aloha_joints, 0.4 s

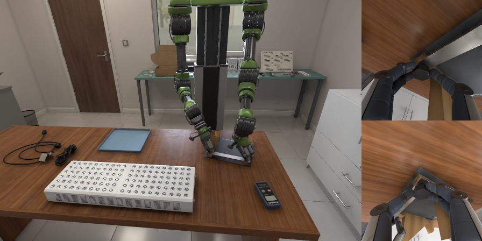R joints -9 -1 89 26 -52 167, 498 -72 56, -10 30 -95, -95 -33 0, 26, tips 0 -24 145, 12 17 146, -12 20 147. L joints -16 36 37 8 -107 46, 570 116 51, 2 34 -94, -91 -38 -15, 28, tips 0 24 145, 12 -20 147, -12 -21 147. Torso joints 697. Base. Camera 1424 -205 704, -89 -2 -45, -1 100 -3
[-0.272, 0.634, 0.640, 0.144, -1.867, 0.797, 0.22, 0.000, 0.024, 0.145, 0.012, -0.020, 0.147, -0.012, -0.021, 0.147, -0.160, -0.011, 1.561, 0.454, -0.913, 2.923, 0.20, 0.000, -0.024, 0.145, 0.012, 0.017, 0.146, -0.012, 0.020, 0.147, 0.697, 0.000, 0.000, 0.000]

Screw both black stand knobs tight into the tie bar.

[-0.224, 0.690, 0.536, 0.312, -1.757, 1.083, 0.30, 0.000, 0.030, 0.145, 0.012, -0.025, 0.147, -0.012, -0.025, 0.147, -0.127, 0.096, 1.438, 0.666, -1.142, 2.477, 0.31, 0.000, -0.031, 0.145, 0.012, 0.028, 0.146, -0.012, 0.029, 0.146, 0.697, 0.000, 0.000, 0.000]
